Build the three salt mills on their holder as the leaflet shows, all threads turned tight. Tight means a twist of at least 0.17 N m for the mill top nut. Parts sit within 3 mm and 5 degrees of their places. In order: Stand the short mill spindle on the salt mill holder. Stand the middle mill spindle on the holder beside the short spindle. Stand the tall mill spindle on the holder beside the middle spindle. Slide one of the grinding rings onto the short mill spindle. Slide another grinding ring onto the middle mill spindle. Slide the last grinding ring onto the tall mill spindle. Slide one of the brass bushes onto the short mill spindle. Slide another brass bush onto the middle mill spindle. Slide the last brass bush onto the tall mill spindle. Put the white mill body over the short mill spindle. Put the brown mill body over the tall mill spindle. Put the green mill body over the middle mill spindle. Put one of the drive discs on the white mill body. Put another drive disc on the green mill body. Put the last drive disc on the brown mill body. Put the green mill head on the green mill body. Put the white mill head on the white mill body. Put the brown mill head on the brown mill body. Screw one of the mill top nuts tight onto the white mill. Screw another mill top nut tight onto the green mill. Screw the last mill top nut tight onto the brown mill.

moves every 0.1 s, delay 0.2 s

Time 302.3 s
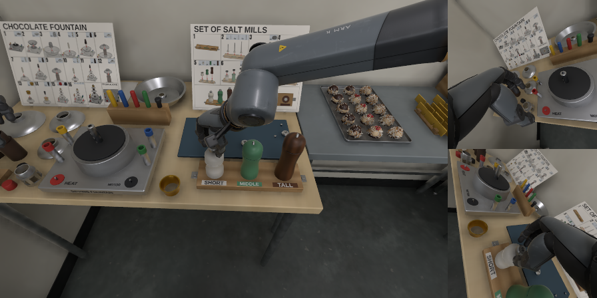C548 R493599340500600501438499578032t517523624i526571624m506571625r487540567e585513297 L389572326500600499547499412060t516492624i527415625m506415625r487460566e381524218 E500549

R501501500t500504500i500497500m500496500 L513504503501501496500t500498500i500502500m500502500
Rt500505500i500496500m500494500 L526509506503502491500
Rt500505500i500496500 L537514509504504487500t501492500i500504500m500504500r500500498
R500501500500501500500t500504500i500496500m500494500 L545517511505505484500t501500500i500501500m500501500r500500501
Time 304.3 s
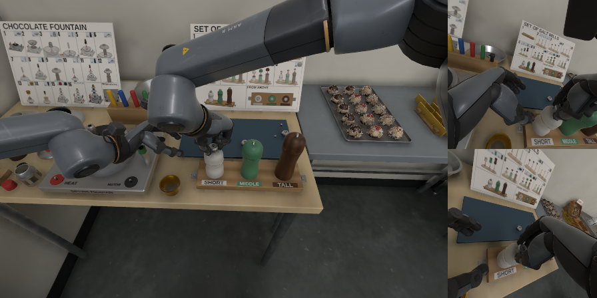C548 R493600340499600500570500572017t516530623i525562624m506563624r487541558e553513305 L471602344583554512518493402055t517489624i527418625m506417625r487460567e377539261 E500549

R499500501499546500500t503516495i500495499r500501499 L513522481e498536491
R500501502499540500500r500501499 L516521493e501541497
R500501501500521500500t502513496 L517517508e506539507
R500500501500506501500m500492497 L514510514e508529511
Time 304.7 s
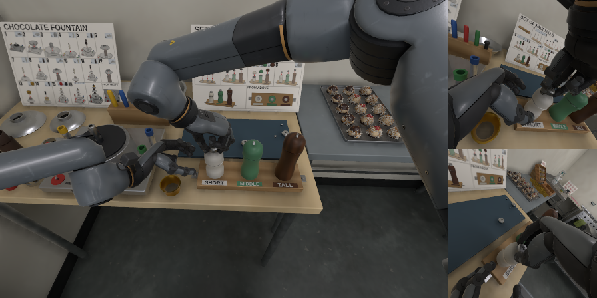C548 R493600341500600500598500518017t517530623i525563624m506563624r487542557e544520307 L478611335586549512517494402055t517489624i527418625m506417625r487460567e375554258 E500549

R500500501t503513496m500491496 L508504508e505513507
L502501502e502504502
Rm500491497 Le500501500
hold
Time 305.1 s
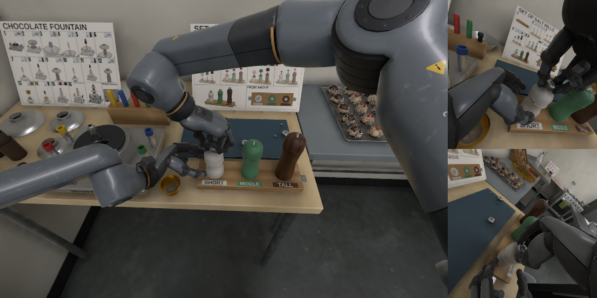C548 R493600340500600500600500499017t516530623i525563624m506563624r486543556e542522308 L484616338586550512517494402055t517489624i527418625m506417625r487460567e377566261 E500549

Rt501508498i500497499m500495498 L502500501
Rt500501500i500499500m500499500 L507501502
Rt500499500i500501500m500501500 L511503502
Rt500499500i500502500m500502500 L512503502501499500500
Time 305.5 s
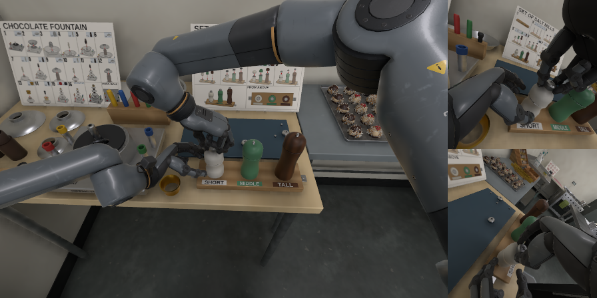C548 R493599340500600500600500499017t517530623i525563624m506563624r486543556e542522308 L484616338586550512517494402055t517489624i527418625m506417625r487460567e377566261 E500549

R500500500500490500500t500498500i500502500m500502500 L512503502
R499500500500471500500t500498500i500503500m500503500e507483495 L512503501
R499499499501457500500t500496500i500503500m500504500 L510501501
R500499499501452501500m500504499 L505500500
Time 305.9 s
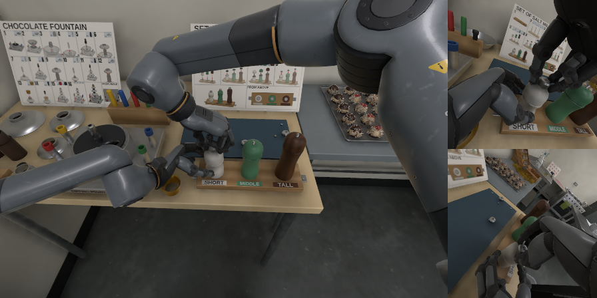C548 R493599340499600500600501505021t516528623i525565624m506566624r486543556e543521307 L490617339586550513518494402055t517489624i527418625m506417625r487460567e380572263 E500549

R500499498500450501500i500502500r500499503
R500499499500450500500i500502500m500501500r500498506
R500500499501451500500r500497507
R500499499501451500500i500502501m500500501r500499506
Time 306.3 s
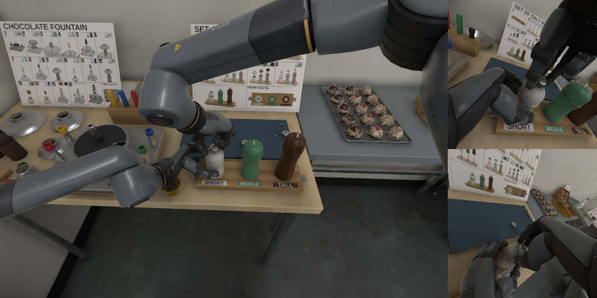C548 R493600340499600500573501568029t516524623i525568624m506570624r486542557e552512305 L492618339586550513518495402055t517489624i527418625m506417625r487460567e381575264 E500549

R501499499500451500500t501499500r500500505e542496490
R501500499500451501500
R502500499500453501500t500499500
R502500500500457501500
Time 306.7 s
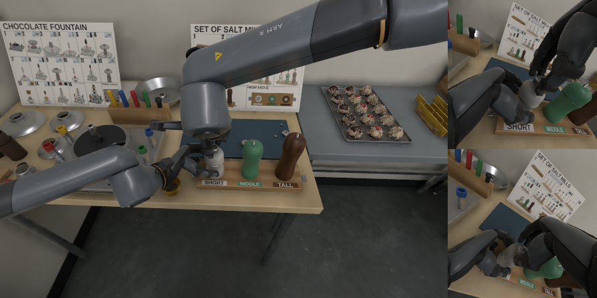C548 R492600340500600500507500600031t516524623i526570625m506570625r487540565e568509301 L492618339586550513518494402055t517489624i527418625m506417625r487460567e381575264 E500549

R502501500500462501500
R501501501500476501500
R500500502
hold
